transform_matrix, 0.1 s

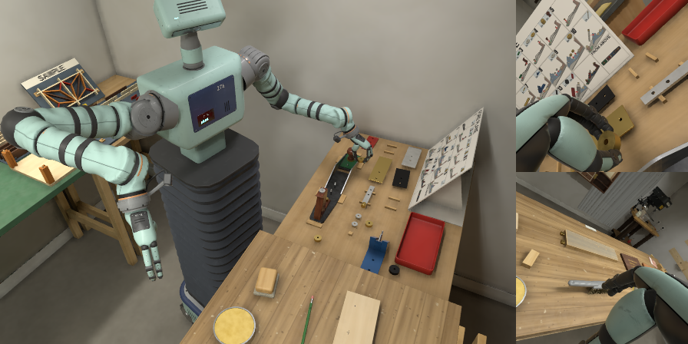R 397 -465 420, 0 0 -100, 87 -50 0, 81, tips 13 -10 103, 18 89 104, 3 90 105. L 344 502 91, 1 0 -100, -91 -41 -1, 19, tips 13 -23 104, 20 -54 105, 5 -54 105. Base. Camera 946 -677 1081, -55 54 -63, 72 69 -5
right matrix: 0.497 0.868 0.004 0.397 0.868 -0.497 0.005 -0.465 0.006 0.001 -1.000 0.420; gripper: 0.081; thumb: 0.013 -0.010 0.103; index: 0.018 0.089 0.104; middle: 0.003 0.090 0.105
left matrix: 0.410 -0.912 0.007 0.344 -0.912 -0.410 0.003 0.502 0.000 -0.008 -1.000 0.091; gripper: 0.019; thumb: 0.013 -0.023 0.104; index: 0.020 -0.054 0.105; middle: 0.005 -0.054 0.105
base: 0.000 0.000 0.000

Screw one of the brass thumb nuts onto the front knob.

right matrix: 0.497 0.868 0.005 0.396 0.868 -0.497 0.004 -0.465 0.006 0.002 -1.000 0.420
left matrix: 0.345 -0.939 0.002 0.307 -0.939 -0.345 -0.004 0.535 0.005 -0.001 -1.000 0.104; gripper: 0.004; thumb: 0.014 -0.038 0.099; index: 0.019 -0.046 0.102; middle: 0.005 -0.046 0.102
